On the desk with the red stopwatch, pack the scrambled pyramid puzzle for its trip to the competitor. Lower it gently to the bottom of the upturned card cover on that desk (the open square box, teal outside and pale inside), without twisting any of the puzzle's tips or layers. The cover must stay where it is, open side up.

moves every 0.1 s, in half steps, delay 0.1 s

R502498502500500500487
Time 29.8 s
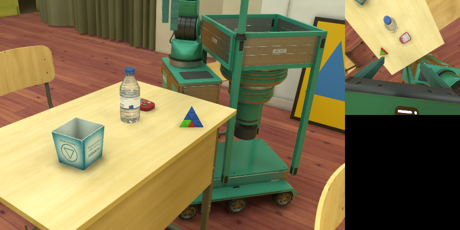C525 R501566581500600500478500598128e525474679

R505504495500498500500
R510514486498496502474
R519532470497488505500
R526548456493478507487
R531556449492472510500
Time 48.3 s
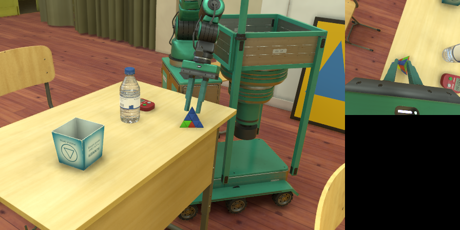C525 R524633539485593468410500543027e531492631

R502498500500500500496
hold
R502498502500500500496
R502500502
R502500500500500500496
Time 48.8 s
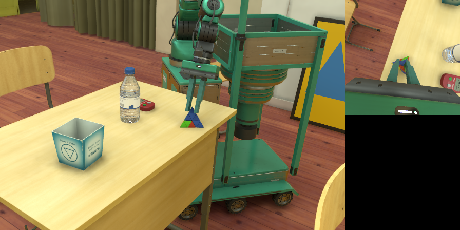C525 R524633539485593468410500543022e531492631

hold
R502500500500500502496
hold
hold
R500500502500500500500
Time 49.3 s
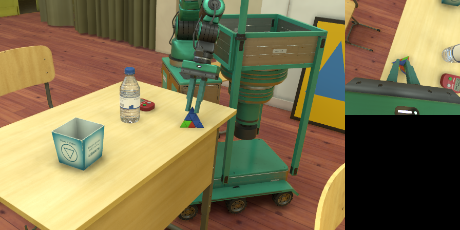C525 R524633538484593468410500543022e531493631

hold
hold
R502488500
R502474500
R504450499
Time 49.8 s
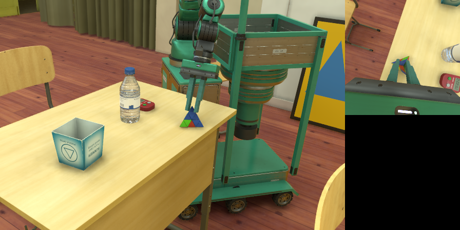C525 R524632539484593468410500543022e531492632

R502432500
R502426502
R502438500
R504460499
R502476500
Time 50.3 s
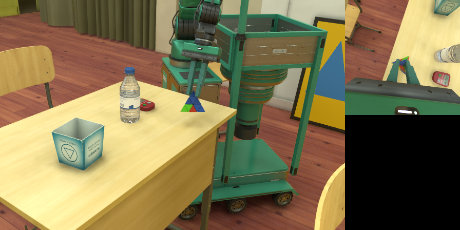C525 R524616538484593468410500543022e531487641

hold
R502496500
hold
hold
R495492495
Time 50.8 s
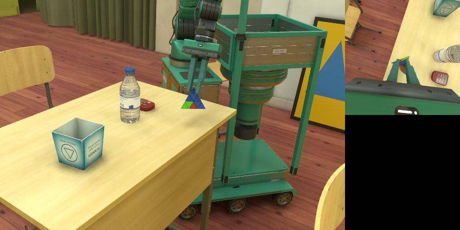C525 R524615539484593468410500543022e531486642

R486484488498498500500
R467474476498496500500
R451466465498492500500
R431464450500490500500e471512477
R419464440498490500500e465518468
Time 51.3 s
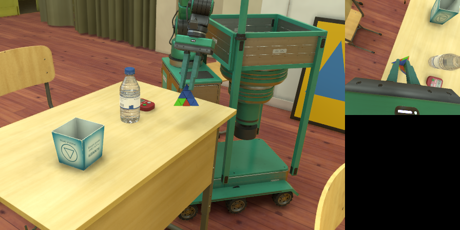C525 R515609533486593466408500540022e528486642

R412468435498488502500
R408472436496488503500
R410478434496488503500
R410480436496488501500
R410484436496488501500
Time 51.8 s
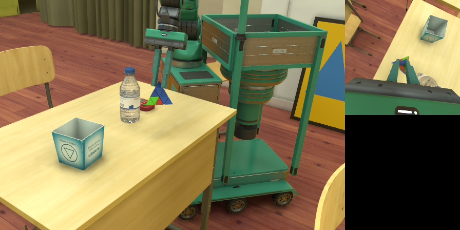C525 R492602515488592464405499530022e520491634

R408488436496490501500
R408492432496490503500
R406492432498492502500
R408496434498492502500
R408498434496494501500
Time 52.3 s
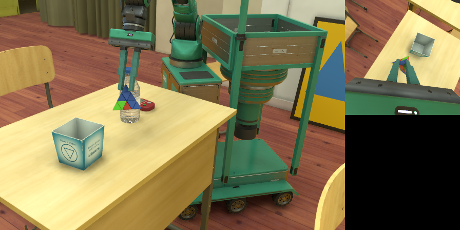C525 R467599497491592462402499521022e507503621

R411502438496496501500
R413504439
R427508449498498500500
R441508456
R458508469
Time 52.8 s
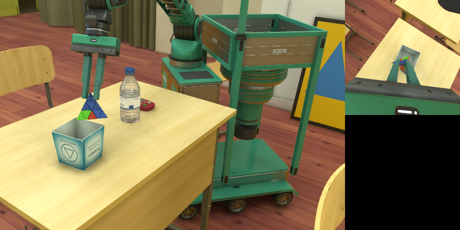C525 R444601482492592461402499518022e492524607

R474508481
R486504490
R493502497
R500498500
hold
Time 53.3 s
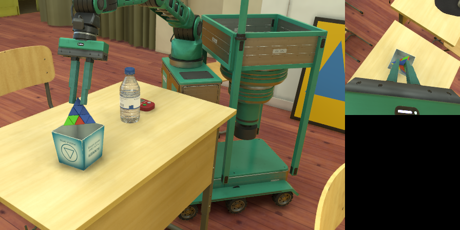C525 R438602478492591460402499518022e486537601

hold
hold
hold
R503510504
R502524502502500500500
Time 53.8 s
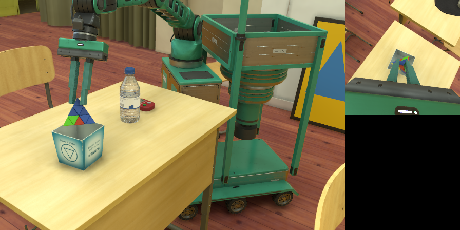C525 R438603477492591460402499518022e486538601

R502548500506500499500
R502566500507500497500
R502572502506500497500
R503564504504500497500
R505558503
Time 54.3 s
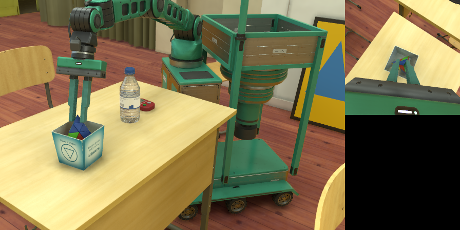C525 R438617477494593464402500518022e484547597

R503554504
R505540503
R505534503
R505526503
R503522504
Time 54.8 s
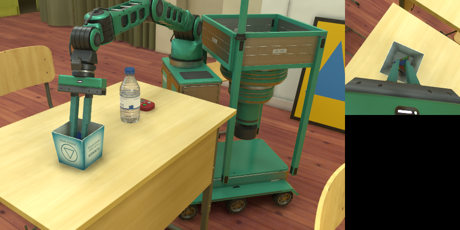C525 R438629477495593465402501518022e484551596

R505514503
R505510503
R505504503
hold
R503500504
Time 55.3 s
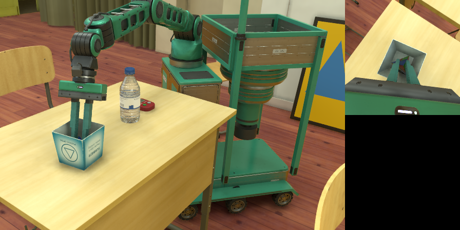C525 R438633477494593465402501518022e484552596

hold
hold
R505500503500500500510
R505500503500500500509
hold
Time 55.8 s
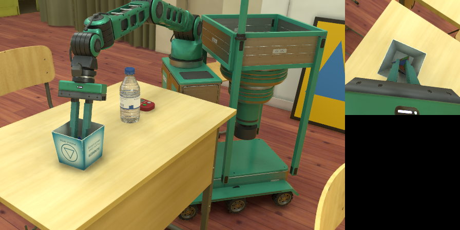C525 R437633477494593465402501518022e484552596

hold
hold
hold
hold
hold
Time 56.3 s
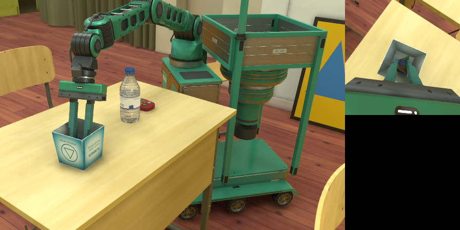C525 R438633477495593465402501518031e484552596

hold
hold
hold
R503498506
hold
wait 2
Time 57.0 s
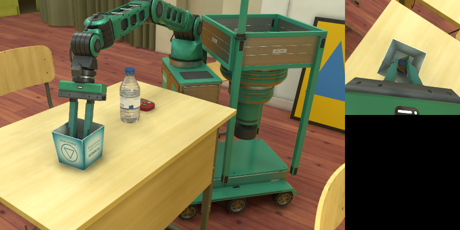C525 R437633477495593465402501518031e483552596

R505488507
R507472513
R506446521
R508430529500500500540
R508416533500500500540
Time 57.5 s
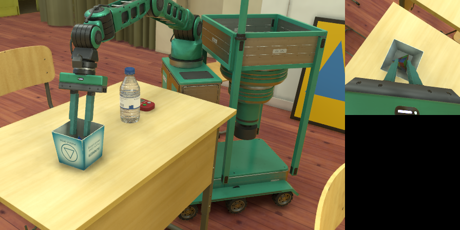C525 R438625480494593464402501518031e484546598

R511414535500500500540
R510428529500500500540
R506446521500500500540
R505470513500500500540
R504482509500500500540
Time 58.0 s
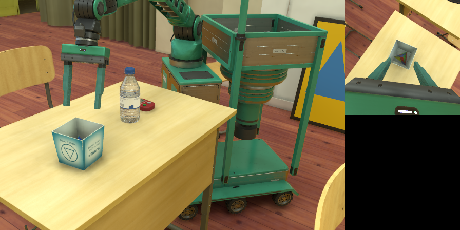C525 R439608486494593464402501518098e486530606

R505492503502500500517
hold
R504500501
hold
hold
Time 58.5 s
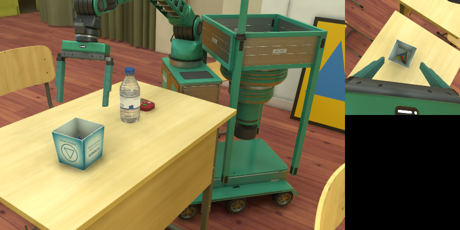C525 R439606487495593465402501518128e486529606

hold
hold
hold
hold
hold
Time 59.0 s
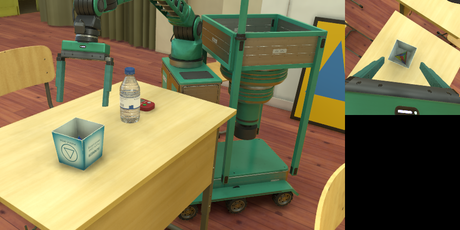C525 R439606487495593465402501518128e486529606

hold
hold
hold
hold
hold
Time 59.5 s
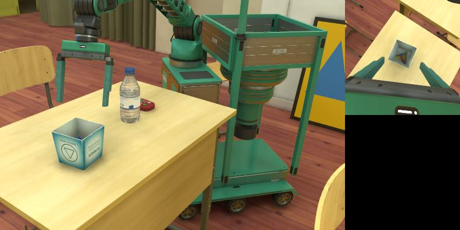C525 R439606487495593465402501518128e486529606

done
